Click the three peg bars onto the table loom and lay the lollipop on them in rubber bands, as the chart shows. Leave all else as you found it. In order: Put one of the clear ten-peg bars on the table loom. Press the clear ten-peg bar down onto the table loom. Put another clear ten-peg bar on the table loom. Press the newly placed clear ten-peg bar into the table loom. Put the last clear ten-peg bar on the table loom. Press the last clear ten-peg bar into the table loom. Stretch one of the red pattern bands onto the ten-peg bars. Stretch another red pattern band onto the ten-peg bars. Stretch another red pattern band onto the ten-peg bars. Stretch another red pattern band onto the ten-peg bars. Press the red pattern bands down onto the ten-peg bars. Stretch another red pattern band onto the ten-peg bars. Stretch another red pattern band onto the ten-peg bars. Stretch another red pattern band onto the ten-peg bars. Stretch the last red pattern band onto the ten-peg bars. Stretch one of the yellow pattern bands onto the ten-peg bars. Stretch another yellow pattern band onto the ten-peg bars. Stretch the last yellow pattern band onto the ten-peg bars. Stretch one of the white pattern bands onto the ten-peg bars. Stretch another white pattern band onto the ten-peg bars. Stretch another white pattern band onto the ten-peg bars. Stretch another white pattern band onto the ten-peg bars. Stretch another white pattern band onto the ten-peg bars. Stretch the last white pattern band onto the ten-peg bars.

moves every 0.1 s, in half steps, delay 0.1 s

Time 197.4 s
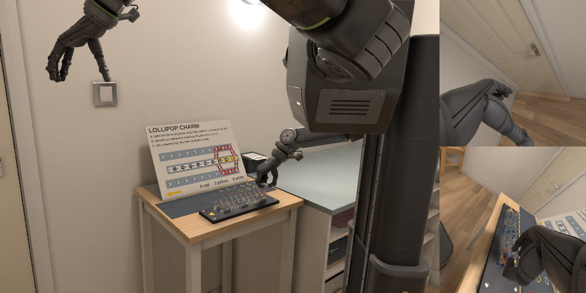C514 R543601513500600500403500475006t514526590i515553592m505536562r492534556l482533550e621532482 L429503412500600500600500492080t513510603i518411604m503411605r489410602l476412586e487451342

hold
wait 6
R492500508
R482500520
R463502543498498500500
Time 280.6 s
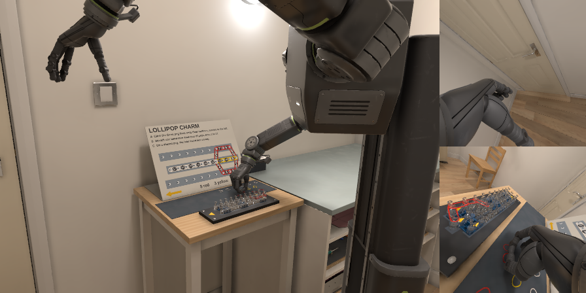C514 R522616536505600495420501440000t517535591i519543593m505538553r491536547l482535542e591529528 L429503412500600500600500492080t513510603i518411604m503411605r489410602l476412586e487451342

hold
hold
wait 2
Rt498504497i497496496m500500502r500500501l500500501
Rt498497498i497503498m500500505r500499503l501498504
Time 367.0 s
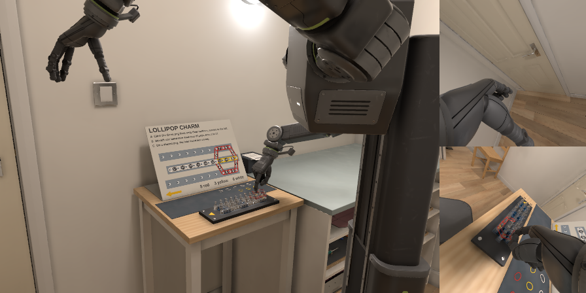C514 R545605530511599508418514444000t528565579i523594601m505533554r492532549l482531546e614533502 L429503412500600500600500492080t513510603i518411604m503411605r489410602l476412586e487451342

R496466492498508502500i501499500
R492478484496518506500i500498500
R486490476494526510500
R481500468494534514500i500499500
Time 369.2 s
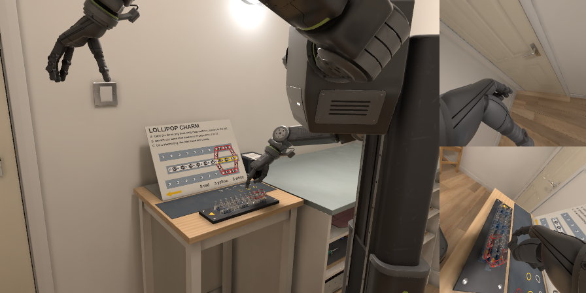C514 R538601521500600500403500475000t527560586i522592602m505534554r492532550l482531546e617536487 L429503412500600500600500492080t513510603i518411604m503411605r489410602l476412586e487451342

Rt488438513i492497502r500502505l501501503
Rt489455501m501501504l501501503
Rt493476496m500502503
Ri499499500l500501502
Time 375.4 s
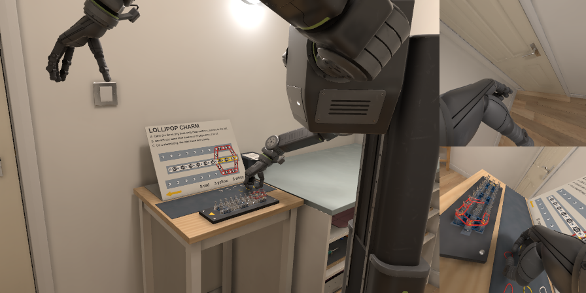C514 R535614541501600493402500478004t515527591i515552592m505536562r492534555l482533550e607536508 L429503412500600500600500492080t513510603i518411604m503411605r489410602l476412586e487451342

R498492504500450500500
R498490504500450500500
R500490502500450500500
R498490502500450500500
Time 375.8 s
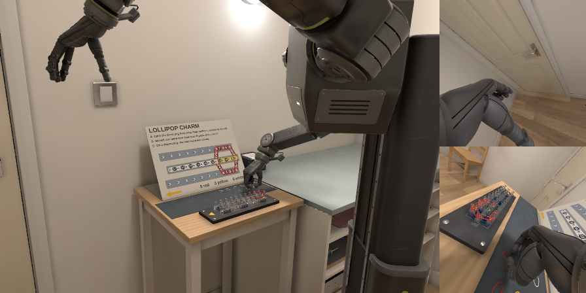C514 R535613542503600494412500452004t515527591i515552592m505536562r492534555l482533550e602535514 L429503412500600500600500492080t513510603i518411604m503411605r489410602l476412586e487451342

R498490502500452500500
R498492502500454500500
R500492502500460500500e473482538
R500494502500468500500e475476540
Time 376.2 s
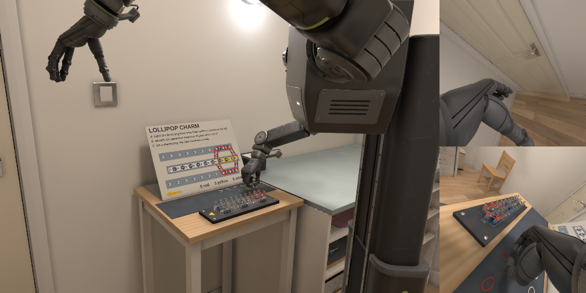C514 R534612542504600495429500430004t515527591i515552592m505536562r492534555l482533550e597534520 L429503412500600500600500492080t513510603i518411604m503411605r489410602l476412586e487451342

R502496500500478500500
R502496500500486500500
R502496498500492500500
hold
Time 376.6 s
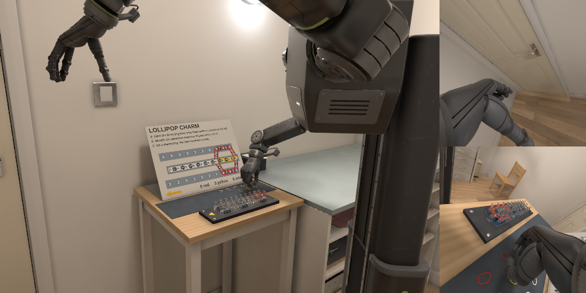C514 R534611543505600496439500421004t515527591i515552592m505536562r492534555l482533550e594531525 L429503412500600500600500492080t513510603i518411604m503411605r489410602l476412586e487451342

hold
hold
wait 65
R502502498500502500500t500503499i500498499
R502504498500508500500t500505498i500496498m500500499r500500499l500500499
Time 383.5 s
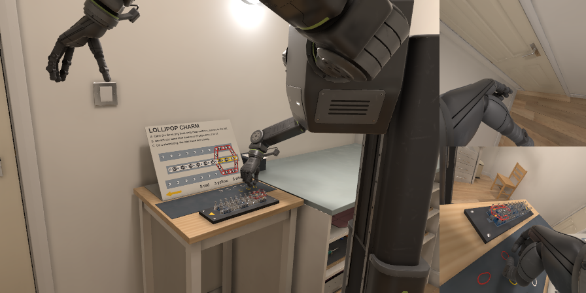C514 R534611542505600496439500420004t515527591i515552592m505536562r492534555l482533550e594531525 L429503412500600500600500492080t513510603i518411604m503411605r489410602l476412586e487451342

R502510498500516500500t500502499i500499499m500500501r500500501l501500500
R502514496500522500500t500503499i500497499m500500499r500500499l500500499
R504518496502526500500t500503499i500497499m500500497r500500498l500500498
R504518494502524500500m500500497l500500498
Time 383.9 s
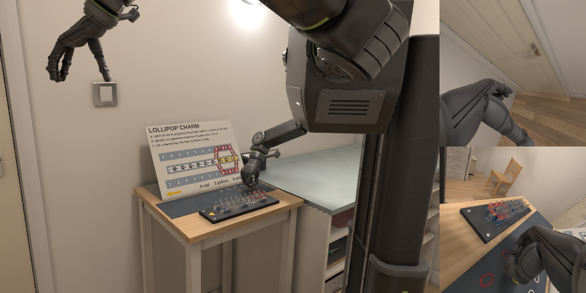C514 R534613542505600495433500426000t515531590i515549591m505536562r492533555l482533549e595532524 L429503412500600500600500492080t513510603i518411604m503411605r489410602l476412586e487451342

R504518496500520500500t500499501i500501501m500500502r500500501l500500501
R502516496500514500500m500500502
R502516496
R502514498m500501501
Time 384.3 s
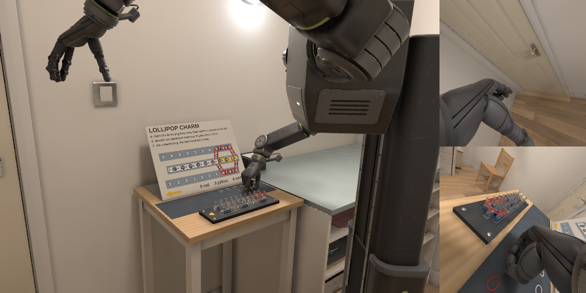C514 R535616542505600494425500434000t515531590i515549591m505536561r492533555l482533550e596534521 L429503412500600500600500492080t513510603i518411604m503411605r489410602l476412586e487451342

hold
R502504498t500499500
hold
hold
Rt500502500i500498500
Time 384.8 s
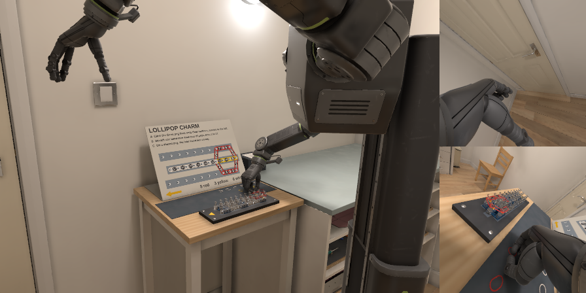C514 R535618542505600495424500435000t515530590i515549591m506537562r492533555l482533550e595535521 L429503412500600500600500492080t513510603i518411604m503411605r489410602l476412586e487451342

Rt500505500i500496500
Ri500496500
Ri501495500
Rt500503500i501496500
Rt500503500i501496499
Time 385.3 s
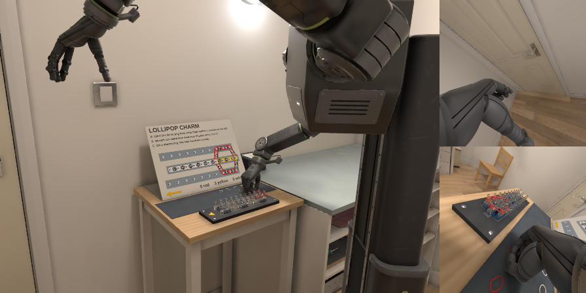C514 R535618542505600495424500435000t515534590i516545591m506537562r492533555l482533550e595535521 L429503412500600500600500492080t513510603i518411604m503411605r489410602l476412586e487451342

Rt500504500i500496499
Rt500504500i500495499
Rt500504500i500499500
Rt501502498i501497498
Rt501505496i501494496m500500498r500500498l500500498
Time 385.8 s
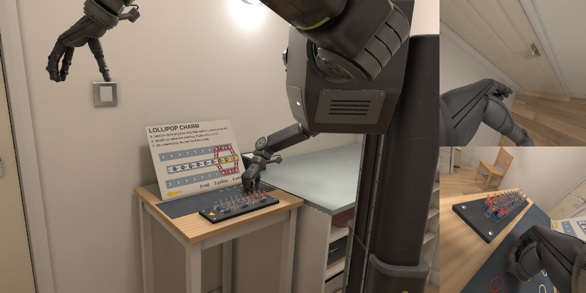C514 R535618542505600495424500435000t514536592i516544593m506537562r492533555l482533550e595535521 L429503412500600500600500492080t513510603i518411604m503411605r489410602l476412586e487451342

R500500500m500500497l501500498
R500494500r500500497
R500488498m500500497l501500498
R498484496t501506497m500500497r500500498
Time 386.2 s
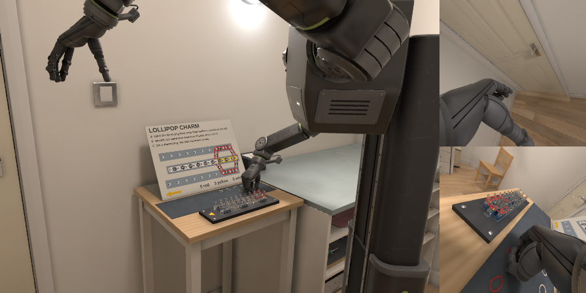C514 R535618542505600495424500435000t514535591i516544592m506537560r492533553l482533548e595535521 L429503412500600500600500492080t513510603i518411604m503411605r489410602l476412586e487451342

R496484492r500500498l500500498
R494486490m500500497r500500498l500500498
R492490490r500500498
R492492490m500500498r500501498l500501499
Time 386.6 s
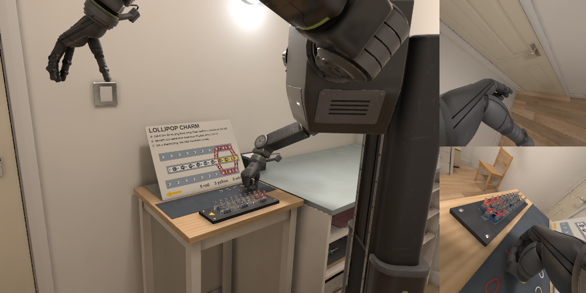C514 R534615541505600495424500435000t514535591i516543592m506537557r492533551l482533546e596534521 L429503412500600500600500492080t513510603i518411604m503411605r489410602l476412586e487451342

R492496490l500501499
R496500492m500500499
R498504494r499501499l500501499
hold
